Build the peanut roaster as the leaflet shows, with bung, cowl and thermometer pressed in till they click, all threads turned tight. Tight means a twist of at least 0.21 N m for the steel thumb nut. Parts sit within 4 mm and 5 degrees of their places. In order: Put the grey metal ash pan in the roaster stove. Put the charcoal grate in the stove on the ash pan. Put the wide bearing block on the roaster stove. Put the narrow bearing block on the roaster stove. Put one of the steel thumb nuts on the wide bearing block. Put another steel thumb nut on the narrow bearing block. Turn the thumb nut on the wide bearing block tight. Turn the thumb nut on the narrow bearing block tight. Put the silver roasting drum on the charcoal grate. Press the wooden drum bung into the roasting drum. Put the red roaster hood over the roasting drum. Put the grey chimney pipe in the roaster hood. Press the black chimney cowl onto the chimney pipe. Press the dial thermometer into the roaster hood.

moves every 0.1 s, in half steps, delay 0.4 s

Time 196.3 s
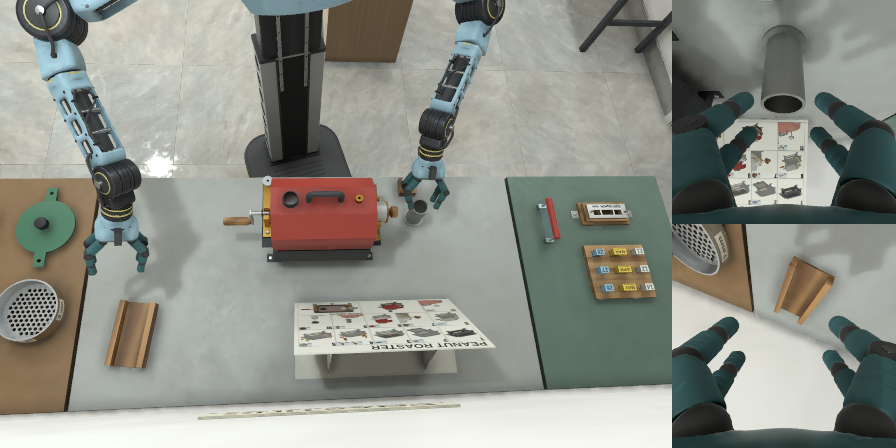C568 R399750318480580443591536519079t518452631i519547631m481547631r481453631e386668411 L583776370502582443600501504053t519535631i519466631m481465631r481535631e604703470

hold
L501500502
hold
hold
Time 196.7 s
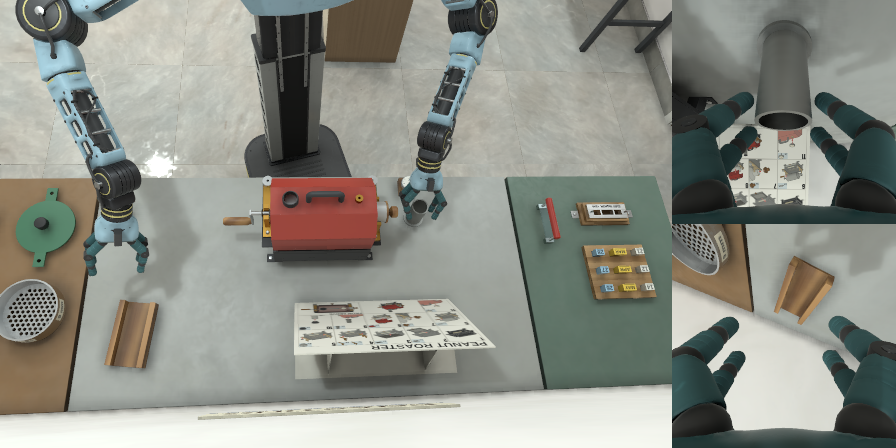C568 R399750318480580443591536519079t518452631i519547631m481547631r481453631e386668411 L582781367502582443600501504053t519535631i519466631m481465631r481535631e602705467

Lt500494500i500506500m500506500r500494500
Lt500488500i500512500m500512500r500488500
Lt500488500i500512500m500512500r500488500
Lt500490500m500512500r500488500
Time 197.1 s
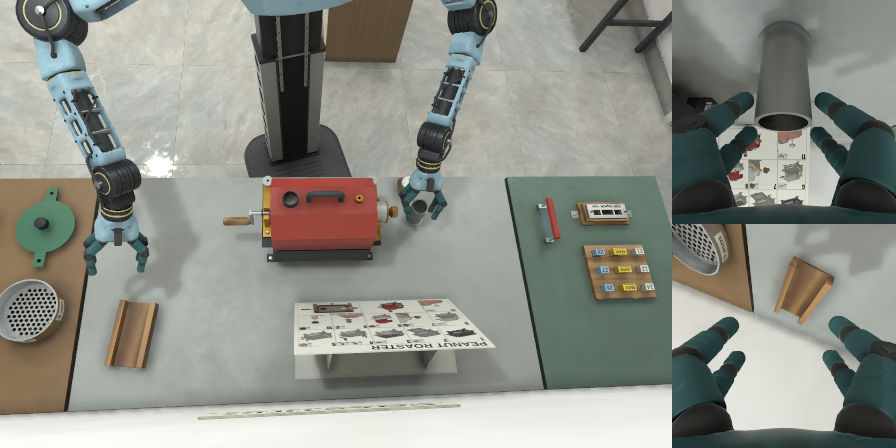C568 R399750318480580443591536519079t518452631i519547631m481547631r481453631e386668411 L583781367502582443600501504053t519535631i519466631m481465631r481535631e602705466

Lt500495498i500508498m500504499r500495499
Lt500487496i500521494m500514495r500486495
Lt500480492i500533487m500523489r500477489
Lt500478491i500536485m500524488r500476488
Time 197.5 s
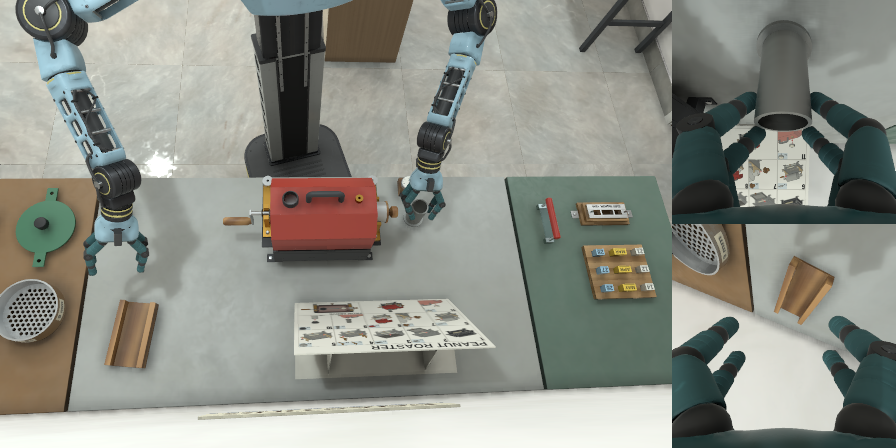C568 R399750318480580443591536519079t518452631i519547631m481547631r481453631e386668411 L583781367502582443600501504041t519527632i519470632m481477631r481523631e602705466

L500496503t500475491i500538484m500518491r500481491
L501488502t500476492m500511495r500489495
L501478502502500499500
L501470502
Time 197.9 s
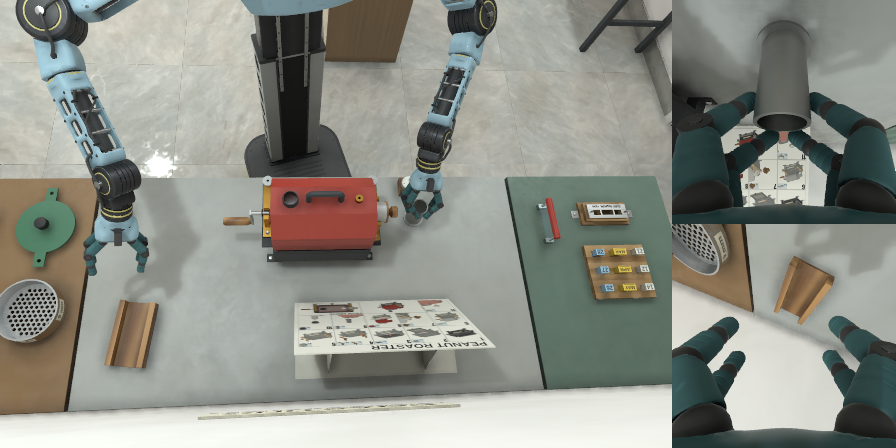C568 R399750318480580443591536519079t518452631i519547631m481547631r481453631e386668411 L582781367502582443600501504039t519526631i519471632m481494624r481506624e602705466

L501464502
L501468502
L501474502
hold
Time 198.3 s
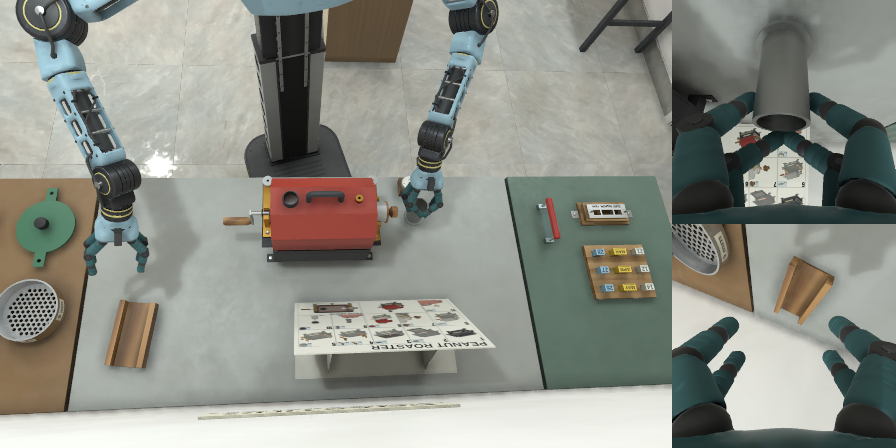C568 R399750318480580443591536519079t518452631i519547631m481547631r481453631e386668411 L583778367502582443600500504039t519526631i519471632m481494625r481505625e603704467

hold
hold
hold
L496488508
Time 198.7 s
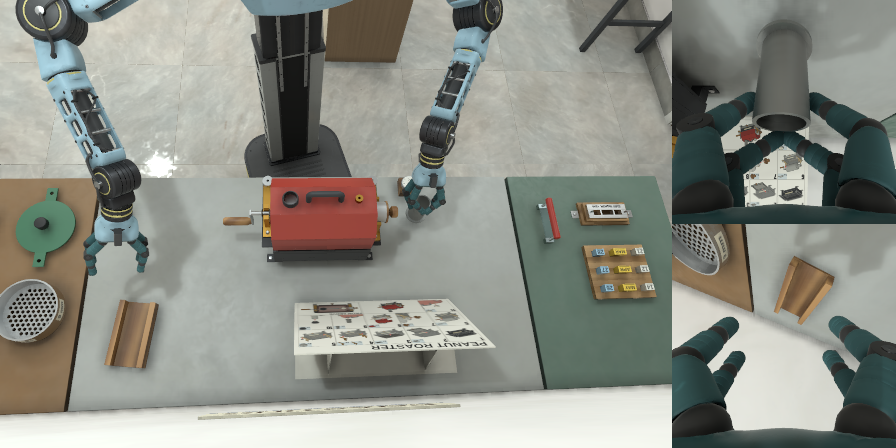C568 R399750318480580443591536519079t518452631i519547631m481547631r481453631e386668411 L583773367502582443600500504039t519526631i519471632m481494625r481506625e604703467

L490472513500502500500
L479444522500506500500
L469420531498510501500
L455394537498514501500
L445378540498516501500
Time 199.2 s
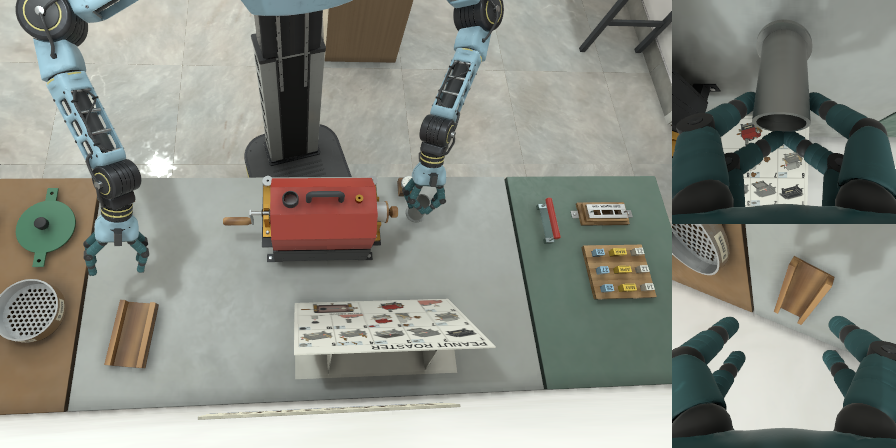C568 R399750317480580443591536519079t518452631i519547631m481547631r481453631e386668411 L582771368502582443600500504039t519526631i519471632m481494625r481506625e605702468

L435370538500518500500
L427370534500518500500
L421372527501518502500
L413374520500518503500
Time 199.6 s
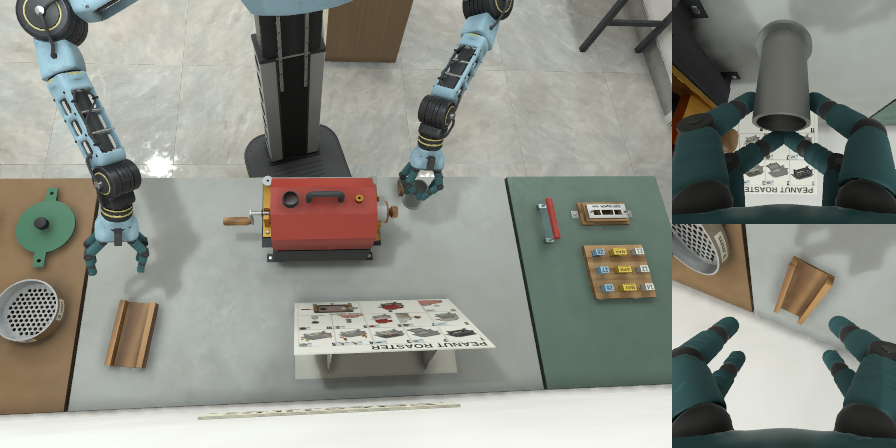C568 R399750318480580443591536519079t518452631i519547631m481547631r481453631e386668411 L575755373498582443600500497038t519526631i519471632m481494625r481506625e611696472

L405380511500518503500
L397386504500518503500
L388394494501518502500
L382404486500518500500
